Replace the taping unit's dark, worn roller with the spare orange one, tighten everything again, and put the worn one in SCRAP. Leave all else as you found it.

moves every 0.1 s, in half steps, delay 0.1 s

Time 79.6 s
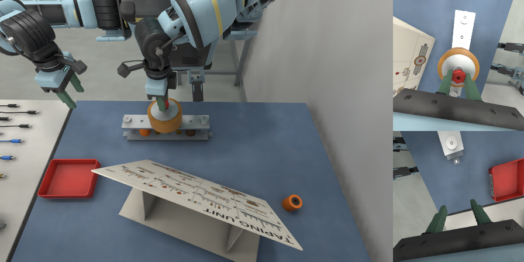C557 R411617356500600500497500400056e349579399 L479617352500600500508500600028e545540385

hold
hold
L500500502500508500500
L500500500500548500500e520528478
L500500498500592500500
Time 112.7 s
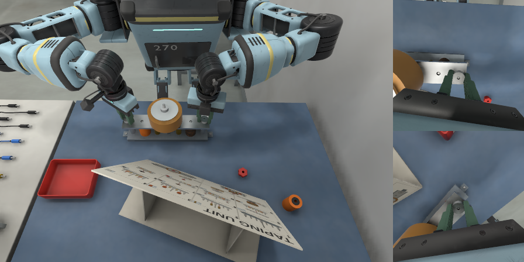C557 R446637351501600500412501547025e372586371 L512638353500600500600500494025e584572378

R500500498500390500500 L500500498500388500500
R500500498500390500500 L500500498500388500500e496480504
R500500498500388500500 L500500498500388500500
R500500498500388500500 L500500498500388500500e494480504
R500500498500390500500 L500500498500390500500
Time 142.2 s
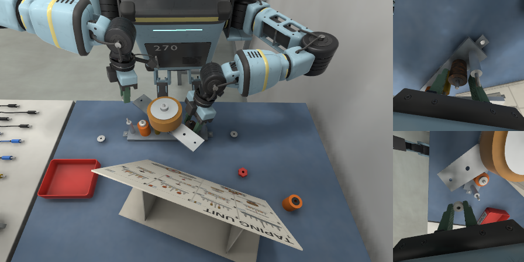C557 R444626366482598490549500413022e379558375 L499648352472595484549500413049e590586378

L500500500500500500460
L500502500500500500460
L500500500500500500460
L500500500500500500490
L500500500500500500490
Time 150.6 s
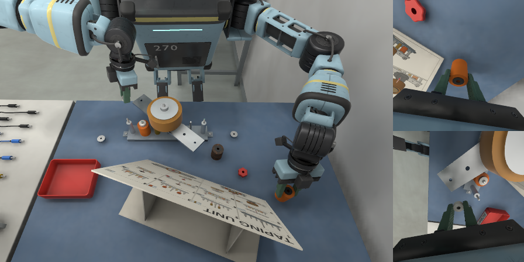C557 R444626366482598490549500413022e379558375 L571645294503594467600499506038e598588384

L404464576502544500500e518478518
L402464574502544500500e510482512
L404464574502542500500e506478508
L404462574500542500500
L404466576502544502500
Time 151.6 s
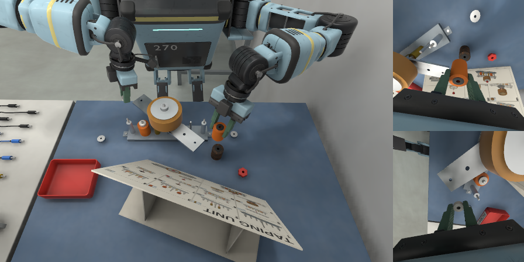C557 R444626366482598490549500413022e379558375 L519624336478594475573499432038e599575387

L420472564500538502500e464480480
L438490550500528502500
L460500532500518500500
L482506516
L494504504
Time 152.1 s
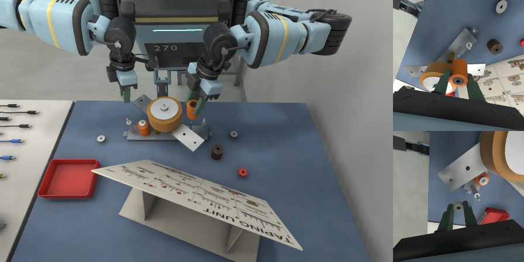C557 R444626366482598490549500413022e379558375 L500620351472595483550499413038e590572381

L500502500
hold
hold
hold
L500524498500502500500
L498546498
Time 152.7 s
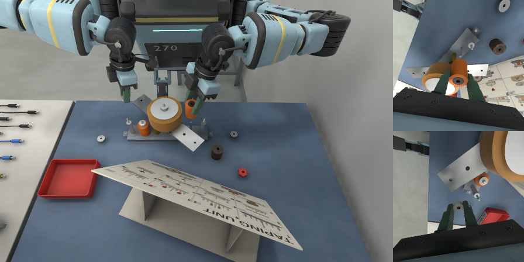C557 R444626366482598490549500413022e379558375 L499620352472595484549500413038e590572381

L498550500498500500500
L498540500
L500530500
L500520500e500506498
L500510500e498500500
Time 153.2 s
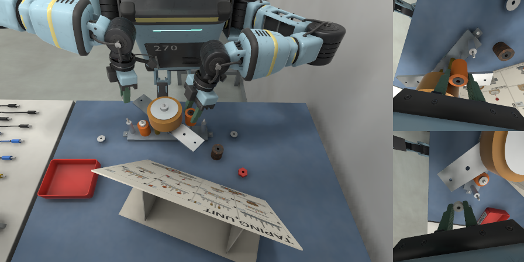C557 R444626366482598490549500413022e379558375 L499632352472594483549499413038e590578380

L500504500e500498500
hold
hold
L500518500
L500536500
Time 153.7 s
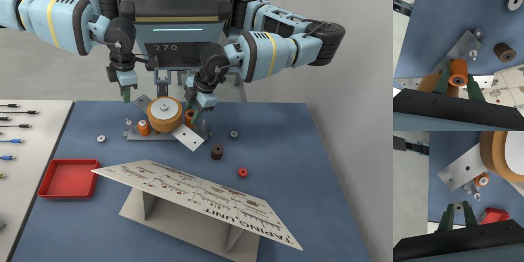C557 R444626366482598490549500413022e379557375 L499633352472594483549499413038e590578380

L500548500
L500550500
L500544500
L500534500
L500524500
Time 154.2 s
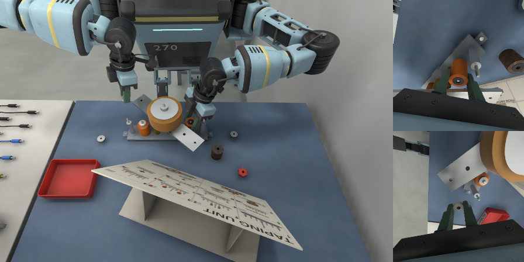C557 R444626366482598490549500413022e379557375 L499645352472594483549499413038e590585378

L500516500e502500500
L500508500e502500500
L500504500500500500511e500502500
hold
hold
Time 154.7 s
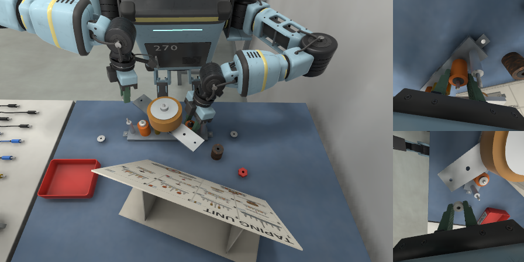C557 R444626366482598490549500413022e379558375 L499649352472594483548499413045e589586378

hold
hold
L502498500
hold
hold
hold
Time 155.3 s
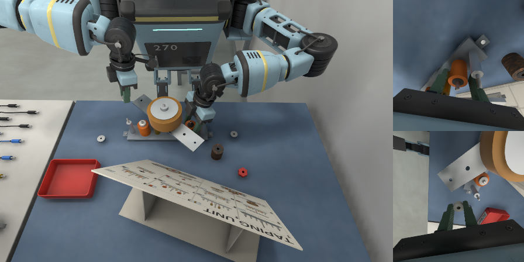C557 R444626366482598490549500413022e379557375 L499649352472594483548499413049e590586378

R508480498 L500486500
R522460494 L500472500
R550452488 L500456500
R578452482 L504442498
R598458478e594466476 L528434486
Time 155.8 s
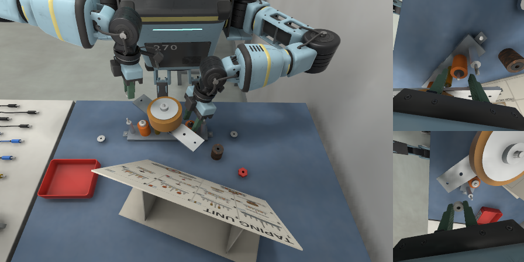C557 R452618364482598490549500413022e384554374 L499641352472594483548499413049e590584379

R608464476e604468480 L556436474
R610468474 L582452464
R610470474 L600470456
R608476474 L610480450e556502548
R602486476 L612484450e548502546
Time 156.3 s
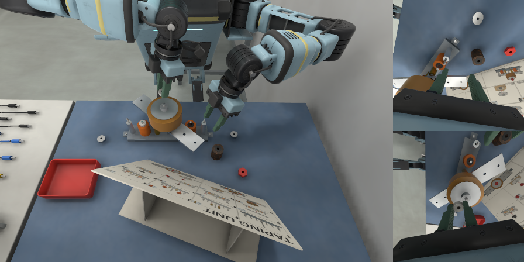C557 R481608357481598490549501413022e412547368 L519628342471594483548499413049e601580388

R588512480 L608486450e538508538
R568540484 L600488454e528510530
R540556488 L578488464e518504520
R518562494 L552492476e512500514
R506564500 L524496490
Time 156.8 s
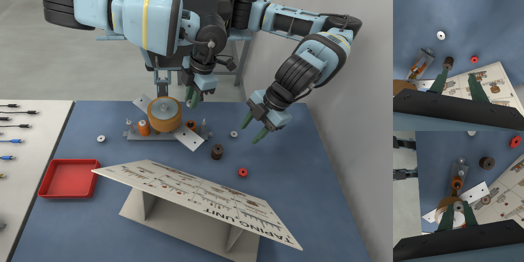C557 R500616353481598490549501413022e434552366 L545625330471594483548499412049e611581397

R500562500
R498554500
R498542500e504514494 L500502498
R500524500
R500510500
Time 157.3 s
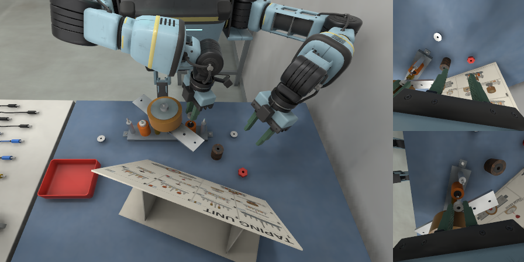C557 R500630353482598490549500413022e436558363 L547624329472594483548499413049e612581398

hold
hold
hold
R500514502
R502530502
R502534502
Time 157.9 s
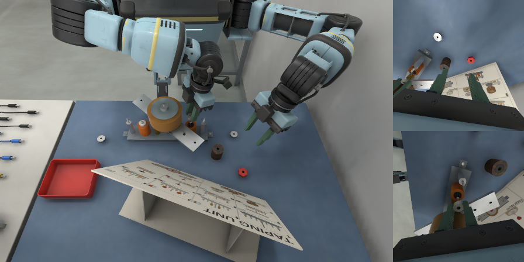C557 R501632353482598490549500413022e436559362 L547624329472594483549499413049e612581398

R500526500
R500520500
R500516500
hold
L500500500
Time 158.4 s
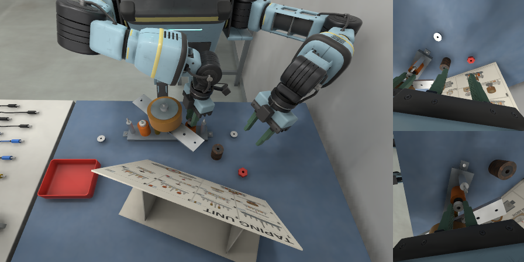C557 R501639353481598490548500413022e437563361 L547624329472594483548499413049e612581398

hold
hold
R500506500
R500512500
R500514500
R500512500
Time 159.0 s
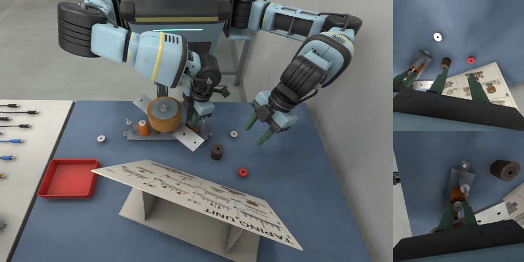C557 R501641353482598490549500413022e437564361 L547624329472594483549499413049e612581398

R500508500
R500504500500500500516
R500502500
hold
R500500500
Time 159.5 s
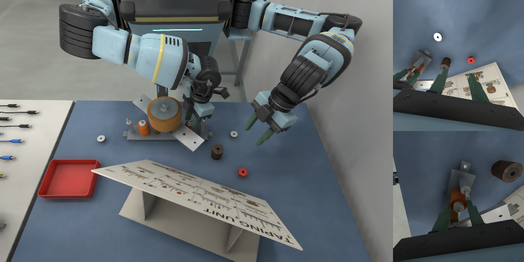C557 R501643353482598490549500413038e438565361 L547624329472594483548499413049e612581398

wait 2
R500472500e496478508
R500440500 L498500500500502500521
R500412500 L480500504502512496500
R500398500500498500500 L460504508504526492500
R494396504502490498500 L432508510504544488500
